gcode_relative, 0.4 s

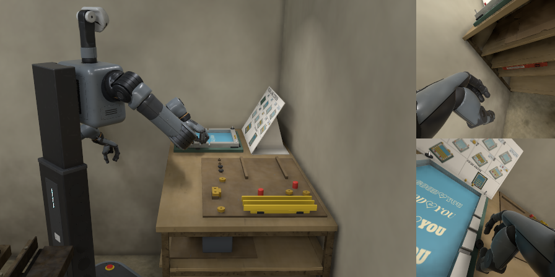R 514 -168 926, 0 0 -100, 56 -83 0, 18, tips 17 22 107, 26 69 109, 6 44 75, -13 40 67. L 290 261 788, 1 0 -100, -100 0 -1, 30, tips 17 -24 124, 26 -70 125, 6 -70 125, -13 -41 66. Base. Camera -865 -1546 1597, 69 65 -31, 69 -72 1

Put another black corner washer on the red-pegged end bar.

T1 G91 G1 X0.2 Y-0.9 Z-6.1 A0.0 B0.0 C0.0 S17.6
T2 G91 G1 X0.0 Y0.0 Z0.0 A0.0 B0.0 C0.0 S30.0
